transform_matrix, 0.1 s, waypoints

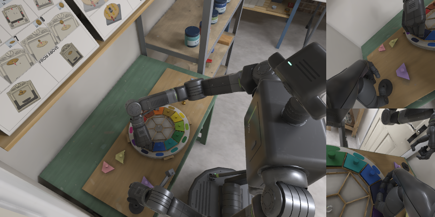R 480 -65 36, 0 0 -100, -48 88 0, 2, tips 18 34 106, 18 57 108, 7 45 63, -10 42 56, -22 42 51. L 442 189 106, 0 0 -100, -94 34 0, 14, tips 17 -27 106, 17 -68 108, 6 -44 74, -10 -40 66, -21 -39 59. Base. Camera 268 398 1051, 14 -56 -82, -98 -16 -6
right matrix: -0.877 -0.481 -0.005 0.480 -0.481 0.877 -0.001 -0.065 0.005 0.001 -1.000 0.036; gripper: 0.002; thumb: 0.018 0.034 0.106; index: 0.018 0.057 0.108; middle: 0.007 0.045 0.063; ring: -0.010 0.042 0.056; little: -0.022 0.042 0.051
left matrix: -0.343 -0.939 0.001 0.442 -0.939 0.343 0.004 0.189 -0.004 0.001 -1.000 0.106; gripper: 0.014; thumb: 0.017 -0.027 0.106; index: 0.017 -0.068 0.108; middle: 0.006 -0.044 0.074; ring: -0.010 -0.040 0.066; little: -0.021 -0.039 0.059
base: 0.000 0.000 0.000

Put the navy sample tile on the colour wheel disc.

right matrix: -0.876 -0.481 -0.005 0.480 -0.481 0.876 -0.002 -0.065 0.005 0.000 -1.000 0.035; gripper: 0.010; thumb: 0.017 0.027 0.107; index: 0.017 0.065 0.108; middle: 0.007 0.044 0.065; little: -0.021 0.041 0.052
left matrix: -0.343 -0.939 0.003 0.442 -0.939 0.343 0.000 0.189 -0.001 -0.002 -1.000 0.106; gripper: 0.015; thumb: 0.017 -0.027 0.107; index: 0.017 -0.068 0.107; ring: -0.010 -0.041 0.066
